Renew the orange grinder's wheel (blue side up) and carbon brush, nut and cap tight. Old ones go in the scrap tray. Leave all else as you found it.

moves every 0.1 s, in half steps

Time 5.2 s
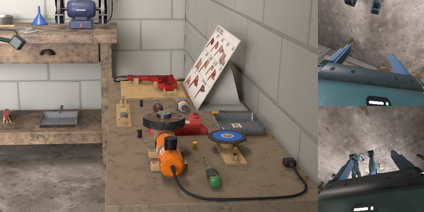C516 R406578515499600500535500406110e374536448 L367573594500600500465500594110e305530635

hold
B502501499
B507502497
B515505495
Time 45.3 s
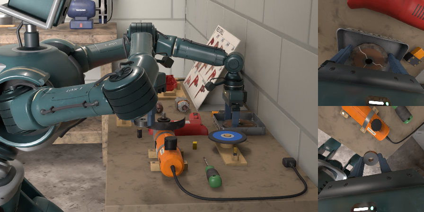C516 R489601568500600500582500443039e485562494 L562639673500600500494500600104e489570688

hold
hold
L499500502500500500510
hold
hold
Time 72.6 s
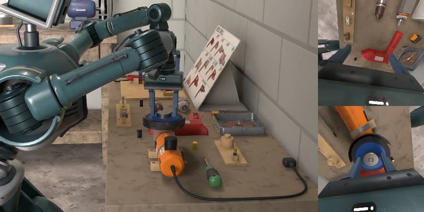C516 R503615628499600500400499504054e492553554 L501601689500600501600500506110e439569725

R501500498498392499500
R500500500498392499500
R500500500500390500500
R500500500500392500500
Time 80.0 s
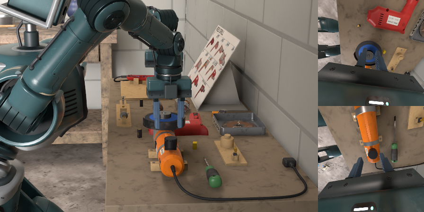C516 R505608579500600500599500511048e471524519 L504601639500600500600500505024e467549704

R500506488500500500500
hold
hold
hold
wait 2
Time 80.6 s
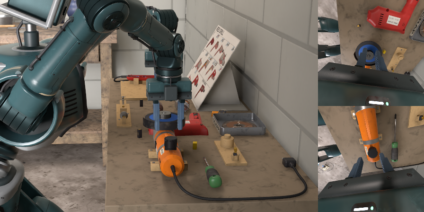C516 R505609578500600500599500511048e471524518 L504601639500600500600500505024e467549704

R501504503
hold
hold
hold
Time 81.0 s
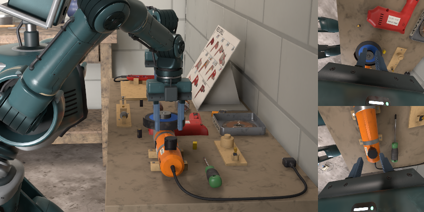C516 R506609579500600500599500511048e471524519 L504601639500600500600500505024e467549704

R505512499500506500497
R510526499500512500500
R507538500500518500500
R503542499500518500500
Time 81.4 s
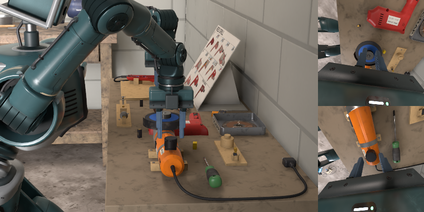C516 R507616579500600500600500501045e473525520 L504601639500600500600500505024e467549704

R500534500500514500500
R500522500500510500500
R500512500
hold
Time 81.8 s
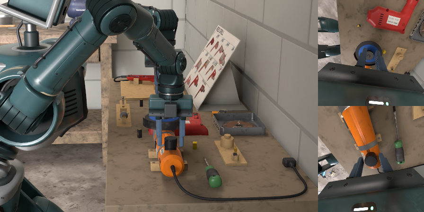C516 R507620579500600500600500495045e474526523 L504601639500600500600500505024e467549704

hold
R500498500500500500460
R500498500500500500460
R500500500500500500460
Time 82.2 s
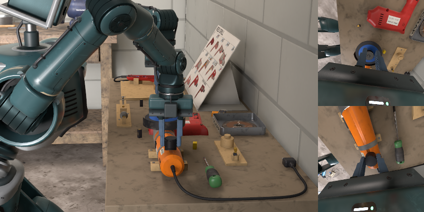C516 R507620579500600500600500495031e474526523 L504601639500600500600500505024e467549704

R500500500
hold
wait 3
R500500500500456500500
R500500500500410500500
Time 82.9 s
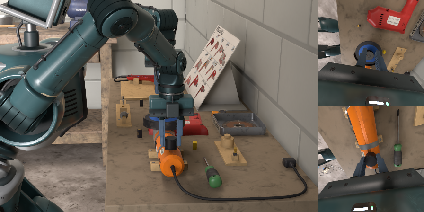C516 R507620579500600500600500507031e475527521 L504601639500600500600500505024e467549704

R500500500500394500500
R500500500500394500500
R500500500500394500500
R500500500498394499500
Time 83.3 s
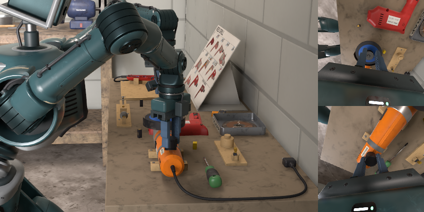C516 R507620579500600500555500583031e480535515 L504601639500600500600500505024e467549704

R500500500498394499500
R500500500498394499500e513526487
R500500500498394499500
R500500500498394499500
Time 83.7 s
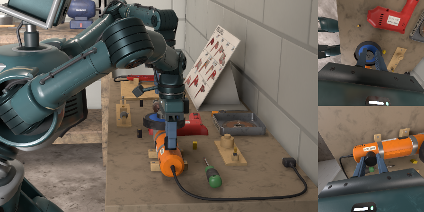C516 R507620579500600500478500598031e483541510 L504601639500600500600500505024e467549704

R500500500498394499500
R500502500498394499500e510522492
R500502500498396499500
R500502500498394499500
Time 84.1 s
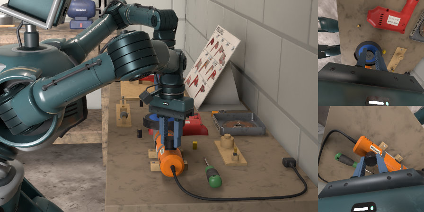C516 R507619579499600501414499552031e486547508 L504601639500600500600500505024e467549704

R500502500498394499500
R500502500498394499500e508518495
R500502500499392497500
R500502500499394497500
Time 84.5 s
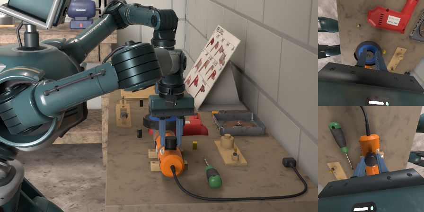C516 R507619579499600500404499473031e488552506 L504601639500600500600500505024e467549704

R500502500499394497500
R500502500499394497500e507516497
R500502500499394497500
R500502500498394499500
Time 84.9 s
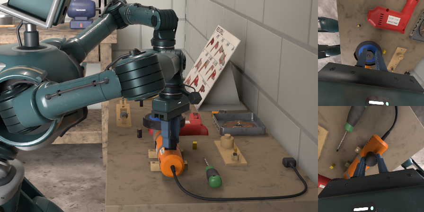C516 R507619579500600500453500412031e489557505 L504601639500600500600500505024e467549704

R500500500498394499500
R500498500498394499500e504514498
R500498500498394499500
R500496500498394499500
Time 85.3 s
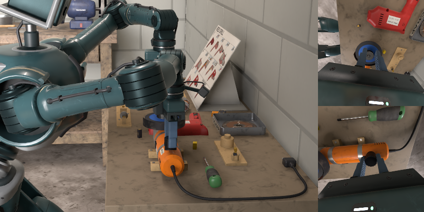C516 R507619579500600500530501405031e491561505 L504601639500600500600500505024e467549704

R500494500498394499500e503510499
R500494500498400499500
R500494500498438499500
hold
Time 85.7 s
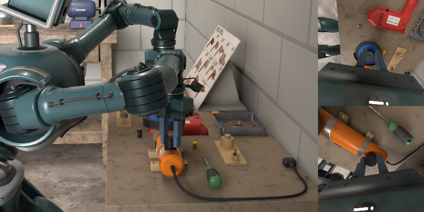C516 R507619579499600501577501437030e491564504 L504601639500600500600500505024e467549704

L500500500
hold
R500494500498500499515
hold
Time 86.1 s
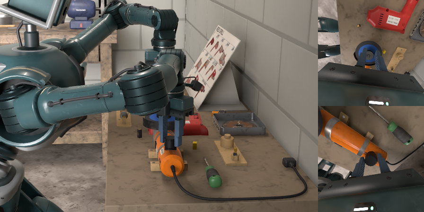C516 R507618579500600500577500437041e491564504 L504601639500600500600500505024e467549704

R500498500500510500500
R500502500500550500500
R500502500500590500500e496484502
R499502502500606500500
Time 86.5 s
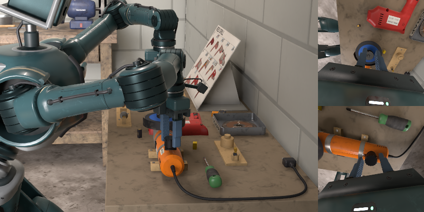C516 R507618579500600500541500409045e491562505 L504601639500600500600500505024e467549704

R500502500500606500500
R500502500502610501500e493480500
R500500500503608499500
R500500500501608498500
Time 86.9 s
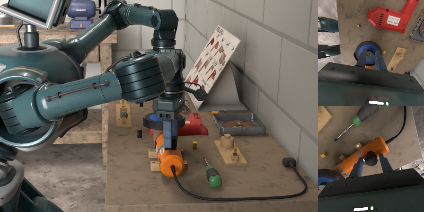C516 R507619579500600500460500408045e490558505 L504601639500600500600500505024e467549704

R498502499502610501500
R500502500502608501500e493478503
R501500498500608500500
R500500500502608501500
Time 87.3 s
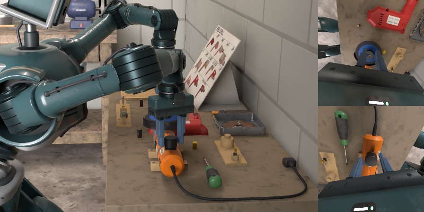C516 R507619579500600500410500457045e488553506 L504601639500600500600500505024e467549704

R500500500502610501500e490476505
R500500500500608500500
R499500502500610500500
R500500500503610499500
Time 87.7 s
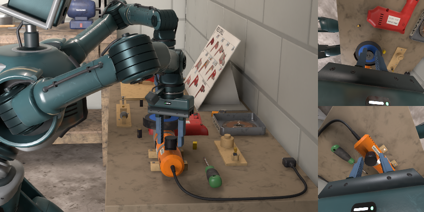C516 R507619579500600500412500548045e486548508 L504601639500600500600500505024e467549704

R501500498503610499500e488472509
R500500500500608500500
R499500502500610500500
R500502500502610501500
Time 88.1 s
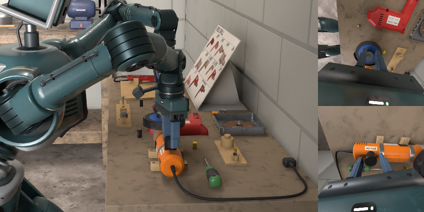C516 R507619579500600500476500597045e484543510 L504601639500600500600500505024e467549704

R500502500502610501500e485468514
R500500500500610500500
R500498500500600500460
R500500500500564500460
